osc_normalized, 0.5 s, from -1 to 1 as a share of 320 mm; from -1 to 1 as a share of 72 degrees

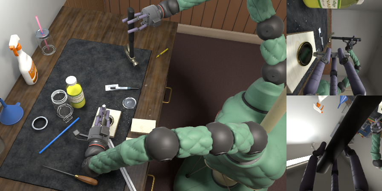R 681 -43 289, 47 88 -1, -40 21 -89, 49. L 600 305 102, 43 -90 -3, 45 18 87, 22. Camera 141 778 1114, 29 -51 -81, -87 -50 0

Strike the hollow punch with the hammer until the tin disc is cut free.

[-0.175, 0.101, -0.010, -0.114, -0.210, 0.003, 0.83, 0.000, 0.000, 0.000, 0.000, 0.000, 0.000, 1.00]
